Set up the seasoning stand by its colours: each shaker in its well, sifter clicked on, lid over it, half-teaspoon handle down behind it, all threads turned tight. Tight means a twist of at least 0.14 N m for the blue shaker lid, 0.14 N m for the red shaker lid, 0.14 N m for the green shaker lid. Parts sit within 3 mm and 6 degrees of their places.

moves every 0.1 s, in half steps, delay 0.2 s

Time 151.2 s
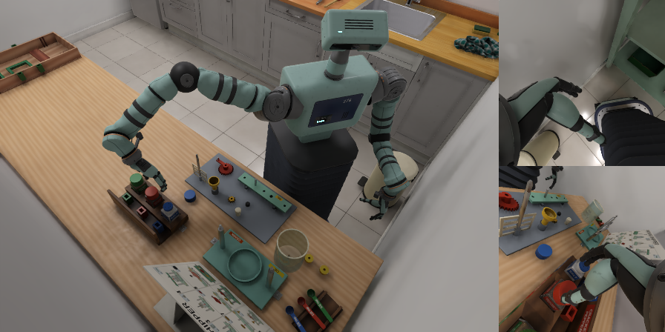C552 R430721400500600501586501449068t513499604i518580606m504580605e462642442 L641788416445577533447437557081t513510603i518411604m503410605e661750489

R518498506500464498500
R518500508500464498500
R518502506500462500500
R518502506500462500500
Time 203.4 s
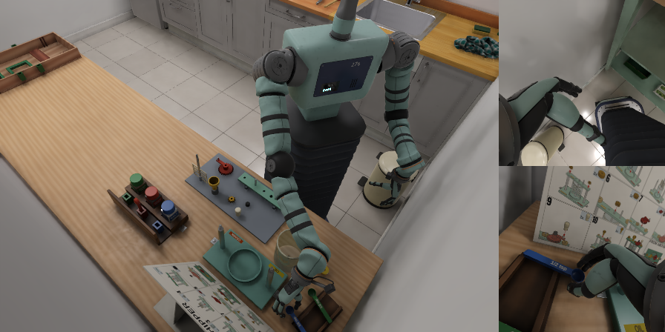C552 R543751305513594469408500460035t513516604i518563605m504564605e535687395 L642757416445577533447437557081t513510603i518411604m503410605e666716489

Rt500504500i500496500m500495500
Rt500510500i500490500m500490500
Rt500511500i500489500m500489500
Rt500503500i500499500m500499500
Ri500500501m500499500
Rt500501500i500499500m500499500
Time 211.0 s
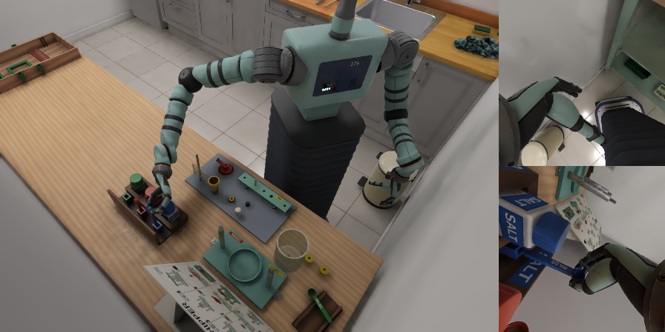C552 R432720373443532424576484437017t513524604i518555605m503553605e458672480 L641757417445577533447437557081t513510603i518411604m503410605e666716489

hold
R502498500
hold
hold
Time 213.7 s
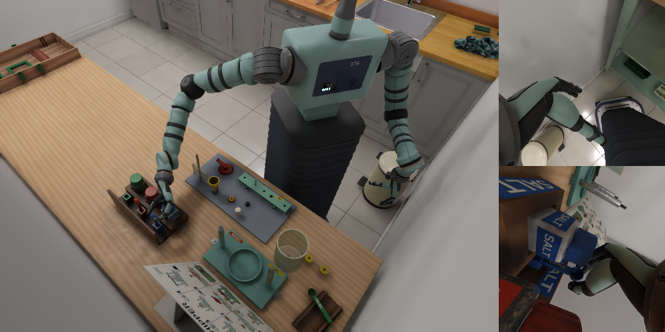C552 R432729373443533425575484436031t512518604i518562606m503560605e459676478 L641757417445577533447437557081t513510603i518411604m503410605e666716489

R514422494508512494500
R524414488510518490500
R538412484512524488500
R554418478512526486500e538574504
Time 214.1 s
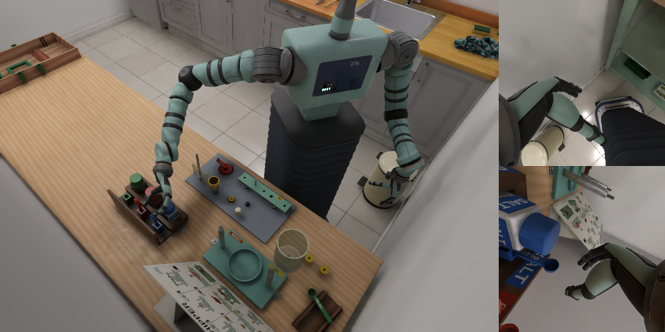C552 R433716372441537429572484432045t512510604i518568606m503568605e458670483 L641757417445577533447437557081t513510603i518411604m503410605e666716489

R566430472512528484500e542594472
R574442471514528482500e536586442
R578452469514530482500e527568420
R582460465512530482500e523552402
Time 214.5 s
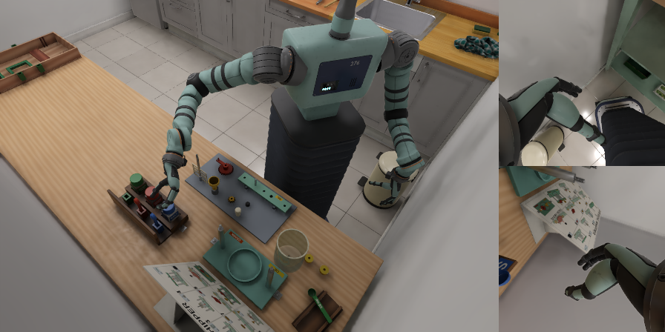C552 R444699368434551445556484419046t512510604i518568606m503568605e464683483 L641757417445577533447437557081t513510603i518411604m503410605e666716489

R584468465510530480500
R586474467510530480500
R586478467508530480500
R586480467506530478500
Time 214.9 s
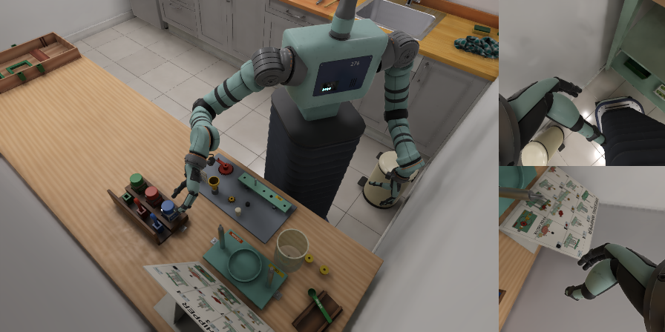C552 R462691361433565465534485407046t512510604i518568606m503568605e470695463 L641757416445577533447437557081t513510603i518411604m503410605e666716489

R588484465506530478500
R588490465504530478500
R588492467504530478500
R588494467502528478500
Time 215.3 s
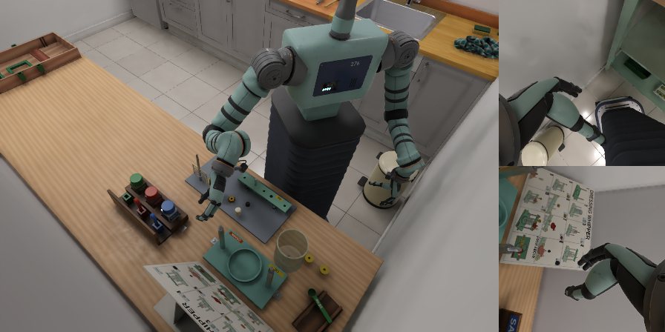C552 R481688354438577483510486401046t512510604i518568606m503568605e483702436 L641757416445577533447437557081t513510603i518411604m503410605e666716489

R588498467500528478500
R588502469498528478500
R586504471498528478500
R584508469496528478500
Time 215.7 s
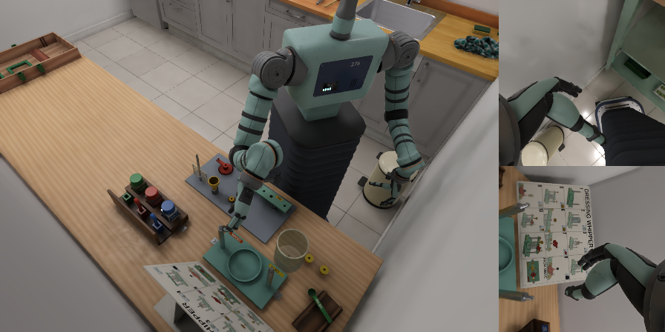C552 R500688346450587497485488402046t512510604i518568606m503568605e508705417 L642757416445577533447437557081t513510603i518411604m503410605e666716489

R584512469494528478500
R582518469492528478500
R580522471492530480500e560482486
R580526471492530480500e552484490
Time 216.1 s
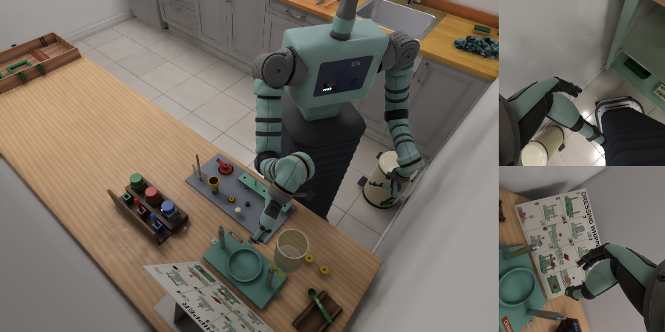C552 R520691338466594504462490408046t512510604i518568606m503568605e530702409 L642757416445577533447437557081t513510603i518411604m503410605e666716489

R578532471490528480500
R574538473488528480500
R570544475486528480500
R566554476484528480500
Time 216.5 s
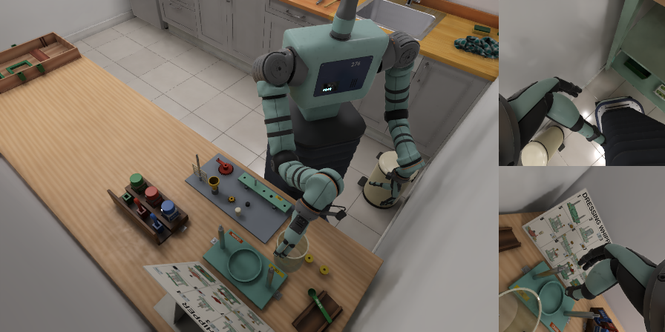C552 R539697331481598504441492420046t512510604i518568606m503568605e543698407 L642757416445577533447437557081t513510603i518411604m503410605e666716489

R558562478484528482500
R548570482484528482500e504500502
R538578486482528482500e490504502
R524584490482528484500e492508506
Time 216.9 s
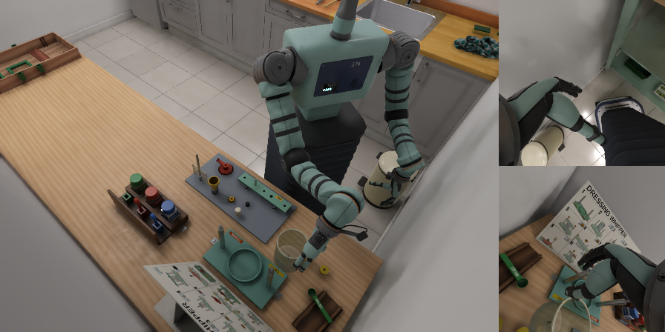C552 R554710325495600496424494435046t512510604i518568606m503568605e550696407 L642757416445577533447437557081t513510603i518411604m503410605e666716489

R514584494482528484500e496510508
R506576498482526486500e496510508
R502564500482524488500e496508508
R500546502486520490500
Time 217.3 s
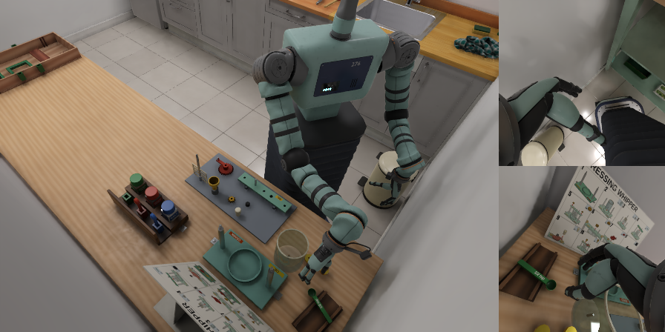C552 R561728322505598483411497454046t512510604i518568606m503568605e549697408 L642757416445577533447437557081t513510603i518411604m503410605e666716489

R498532502490516494500
R498518502492508496500
R500506502496504498500
R498500502
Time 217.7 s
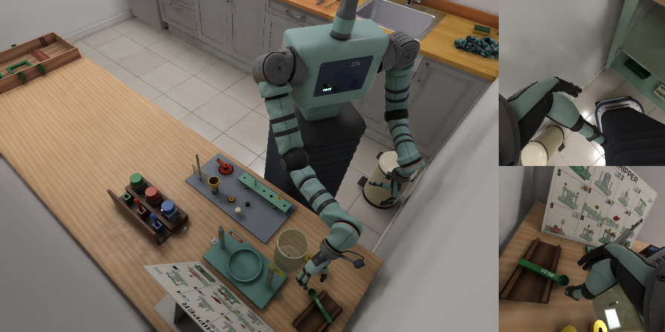C552 R561740321508596472405499469046t512510604i518568606m503568605e549698410 L642757416445577533447437557081t513510603i518411604m503410605e666716489

hold
hold
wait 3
R496496504
hold
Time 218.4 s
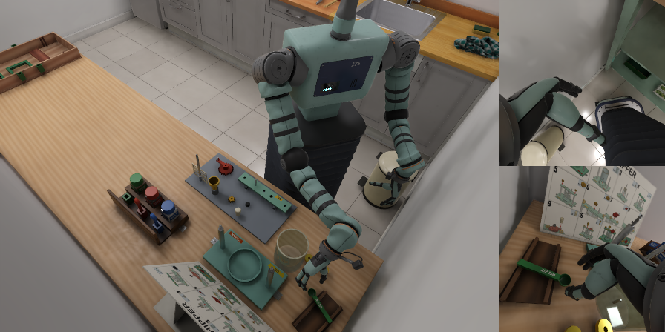C552 R561741321508595470404499471046t512510604i518568606m503568605e549699410 L642757416445577533447437557081t513510603i518411604m503410605e666716489

hold
hold
R500510494t501502500i500499500m500499500
R502522488t501506500i500497500
R504528486500498500500t500503500i500498500m500498500
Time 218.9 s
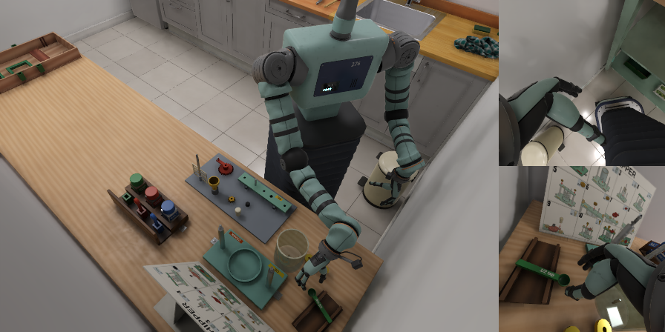C552 R561741322508595470404499471046t512510604i518568606m503568605e549699410 L642757416445577533447437557081t513510603i518411604m503410605e666716489

R504530488t500503500m500499500
R502526494t500506499i500496499m500497499
R500520498500500498500t500501500i500498500m500499500
R498512500t500504500i500495500m500498500
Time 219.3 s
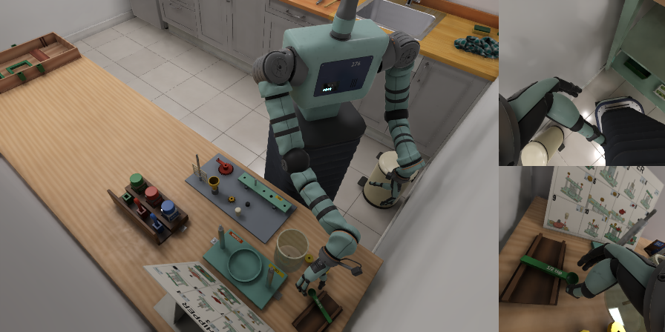C552 R562747318508595470405499470040t513514604i518566606m503567605e549695406 L642757416445577533447437557081t513510603i518411604m503410605e666716489

R498504502t500498500i499500500
R498500504t500498500i500501500
Ri500502500
Ri500501500
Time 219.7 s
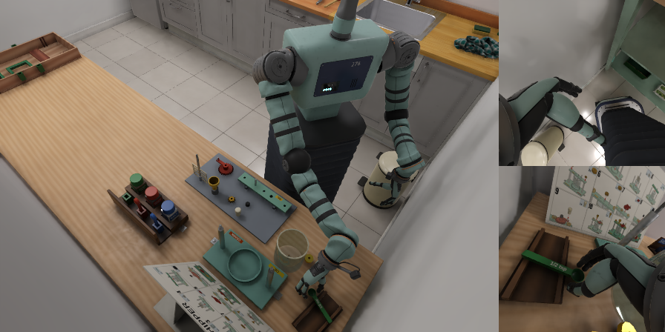C552 R562751318509595470405500470034t513517604i518563606m503565605e550694404 L642757416445577533447437557081t513510603i518411604m503410605e666716489

hold
Rt500503500i500497500m500498500
Rt500508500i500491500m500492500
Rt500512500i500488500m500488500
Rt500502500i500498500m500499500
Rt500506499i500496499m500499500
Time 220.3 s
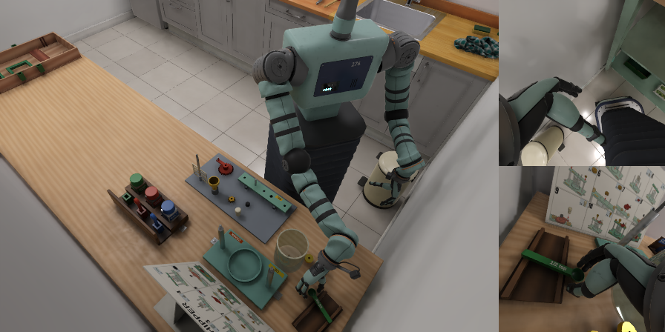C552 R562751318509595470405500470033t513517604i518562606m503562605e550694405 L642757416445577533447437557081t513510603i518411604m503410605e666716489

Rt501509498i500494498m500499499
Rt501513497i500491498m500495499
R498488502
R498478502i499491497
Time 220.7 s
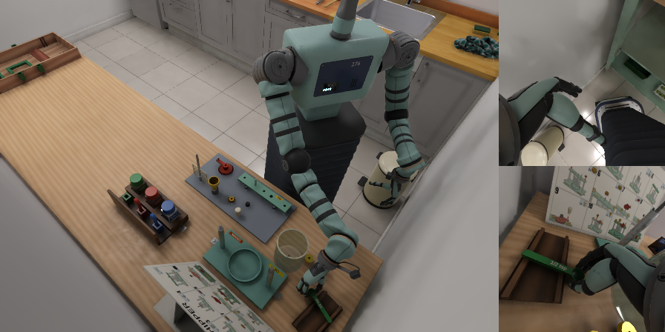C552 R562751318509595470405500470021t513524604i518556605m503558605e550694405 L642757416445577533447437557081t513510603i518411604m503410605e666716489

R498464502504494502500i499490497m500497499
R498448502508488504500
R498430502510484508500t502511497
R494416502514480510500
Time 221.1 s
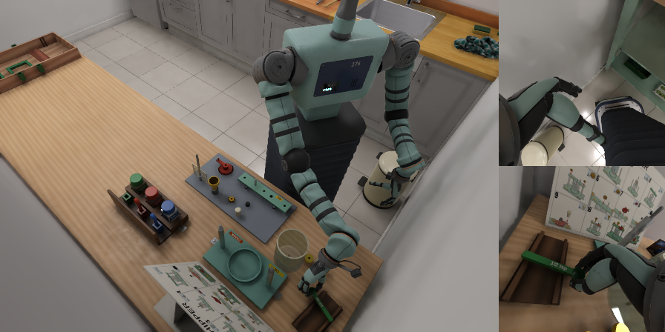C552 R562747318509596472405500468018t512525604i518555605m503555604e549695406 L642757416445577533447437557081t513510603i518411604m503410605e666716489

R486404506516476512500e494498494
R478396510516476512500e492498494
R468398516514476512500e494498496
R456404522514476514500e492500498
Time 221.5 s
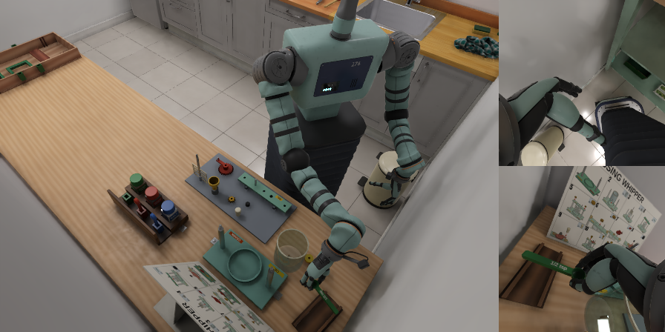C552 R560730319506598482411497454017t512525604i518555605m503554604e549696406 L642757416445577533447437557081t513510603i518411604m503410605e666716489

R444412530514478516500e486504498
R434420534514478516500e480506498
R426428537512476516500
R420438539512476516500
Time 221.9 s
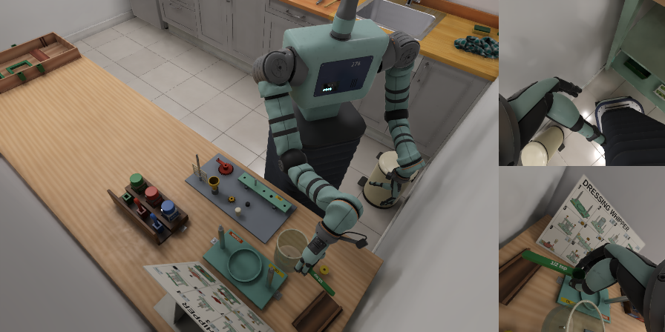C552 R551709324498600493421494438017t513525604i518555605m503554604e547696406 L642757416445577533447437557081t513510603i518411604m503410605e666716489

R416446541512476518500
R414454545512478518500
R412460545510478518500
R410464547510476518500e440514510
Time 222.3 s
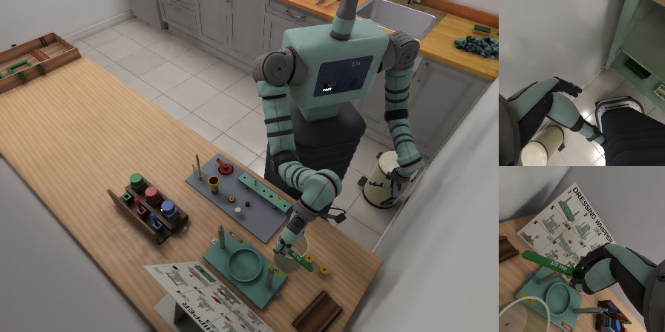C552 R534695332486599500435491424017t513525604i518555605m503554604e540699407 L642757416445577533447437557081t513510603i518411604m503410605e666716489

R408468547508476518500
R408472547506478520500
R408476549506478520500
R408478551506476520500
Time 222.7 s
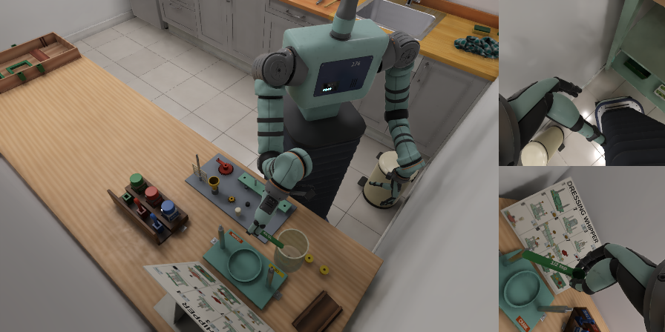C552 R514688342473596503452489413017t513525604i518555605m503554604e528702409 L642757416445577533447437557081t513510603i518411604m503410605e666716489

R408482551506476520500e414510535
R408484549504478518500e406506545
R406488551502478518500
R406490551502478520500
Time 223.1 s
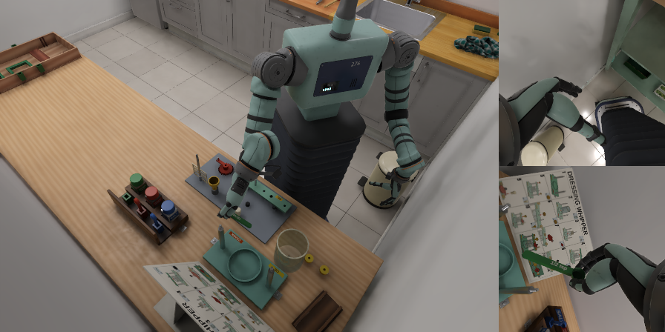C552 R493683353458591500470487405017t513525604i518555605m503554604e511705416 L642757416445577533447437557081t513510603i518411604m503410605e666716489

R406492551502478520500
R408494553500476520500
R408496553498476520500
R408498553498476520500
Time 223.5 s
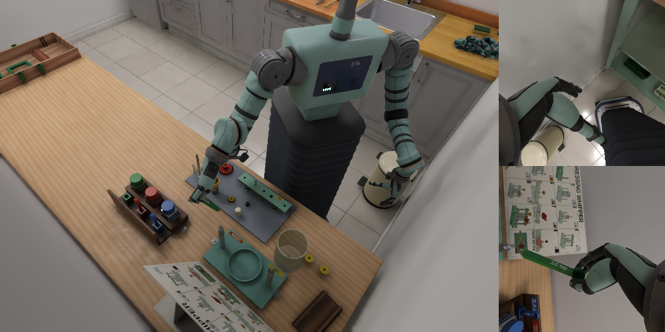C552 R472681363446584493490485402017t513525604i518555605m503554604e489705432 L642757416445577533447437557081t513510603i518411604m503410605e666716489

R408502553498476518500e467488610
R408504551496476518500e485492602
R408508551494476520500e497494594
R408512551494476520500e501492584
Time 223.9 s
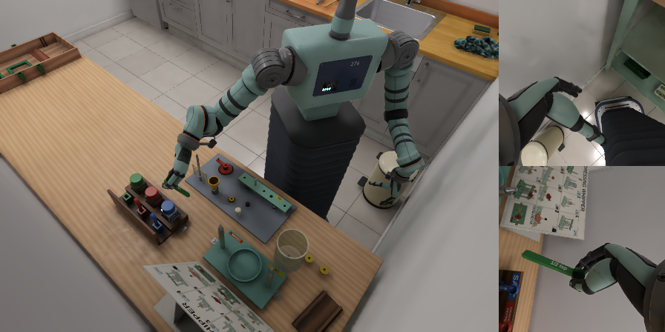C552 R451682375437575481510484402017t513525604i518555605m503554604e476701457 L641757416445577533447437557081t513510603i518411604m503410605e666716489

R408516551492476520500e503490572
R408520549492476520500e504488560
R410526549492476520500e504488546
R412532549490476520500e502490530
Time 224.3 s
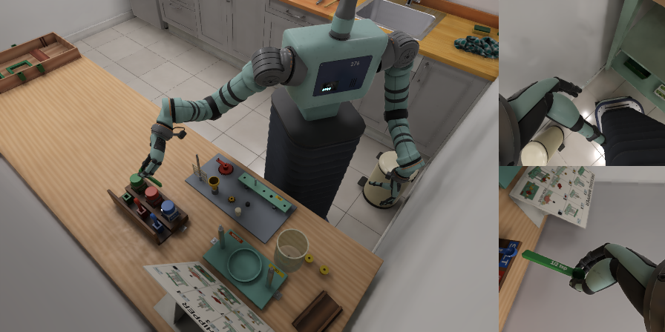C552 R430684385432565465531482407017t513525604i518555605m503554604e476699476 L641757417445577533447437557081t513510603i518411604m503410605e666716489

R416542547490478518500e502498510
R422552543490478518500e500506486
R436566536490476518500
R452576526488476518500
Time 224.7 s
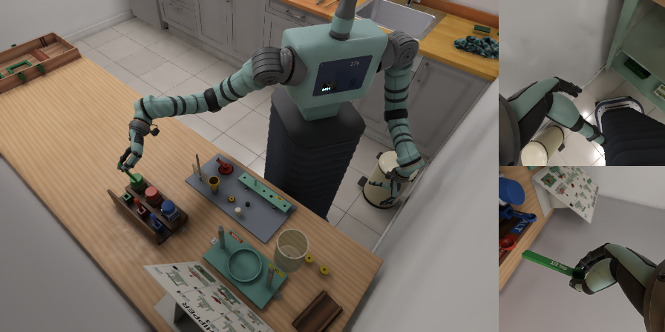C552 R409692396432553449549481415017t513525604i518555605m503554604e476697483 L641757417445577533447437557081t513510603i518411604m503410605e666716489

R472574516488476516500
R488568508488478514500
R496552504490482512500
R500534502494488508500
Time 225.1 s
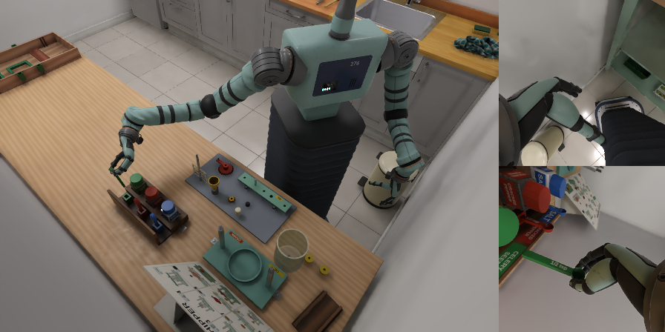C552 R398708401438539432567480428017t513525604i518555605m503554604e475698475 L641757417445577533447437557081t513510603i518411604m503410605e666716489

R502520502498494504500
R502508500500496502500
R502500500500498502500
hold
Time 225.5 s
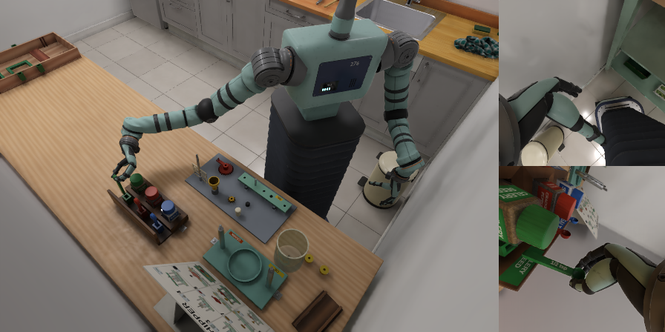C552 R397717402443531424575480436017t513525604i518555605m503554604e473698469 L641757417445577533447437557081t513510603i518411604m503410605e666716489

hold
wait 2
R506498500
hold
R504496498
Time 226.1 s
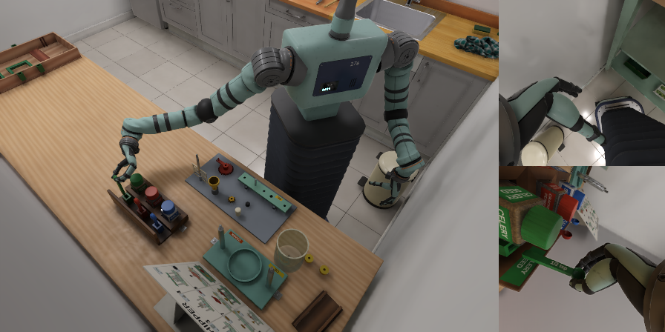C552 R397717402443530423575481437017t513525604i518555605m503554604e472697468 L641757417445577533447437557081t513510603i518411604m503410605e666716489

hold
hold
hold
Rt502511497i500494499
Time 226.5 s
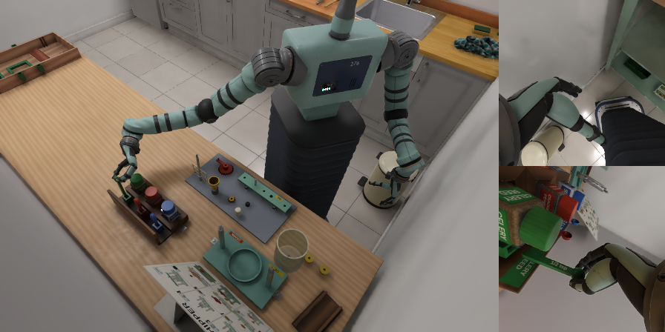C552 R398717401443530423575481437017t513525604i518555605m503554604e473698469 L641757417445577533447437557081t513510603i518411604m503410605e666716489

hold
Rt503510497m501499500
Ri499492498
hold
Rt500509497m500498499
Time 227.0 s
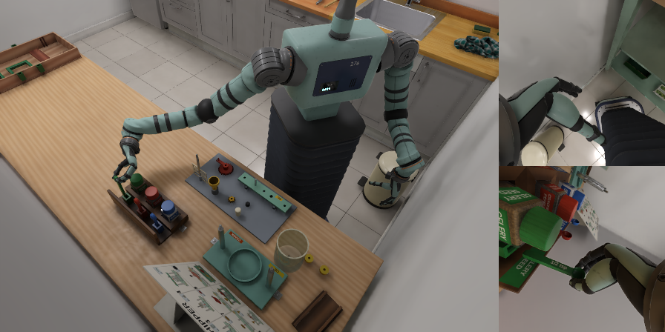C552 R398717401443530423575481437017t513526604i518556606m503554604e473698469 L641757417445577533447437557081t513510603i518411604m503410605e666716489

hold
hold
hold
R500506504502496500500
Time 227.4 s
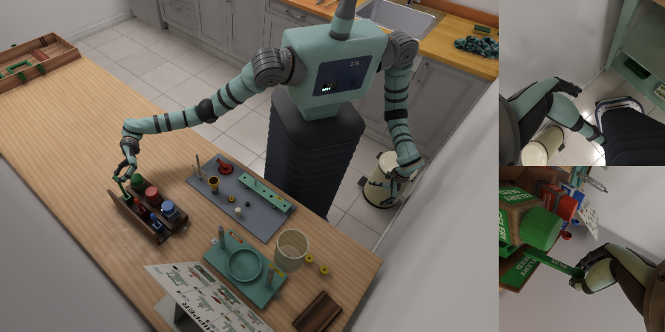C552 R398717401443530423575481437017t514526604i517556606m504555605e473698469 L641757417445577533447437557081t513510603i518411604m503410605e666716489

R498516506504494502500
R500514504504496502500
R502510502
R502508500
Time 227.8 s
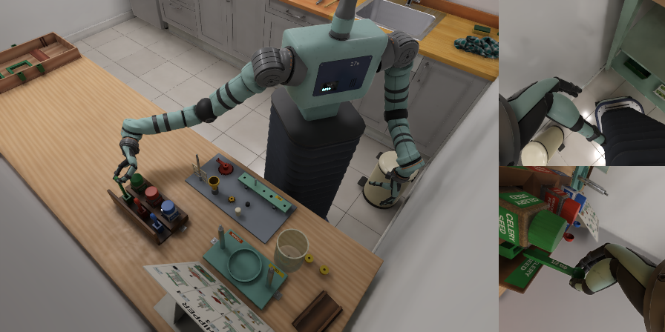C552 R397719402445531422577482439017t513526604i517556606m503555604e471696468 L641757417445577533447437557081t513510603i518411604m503410605e666716489

R504508500
R504512500
R502518500
R502522500
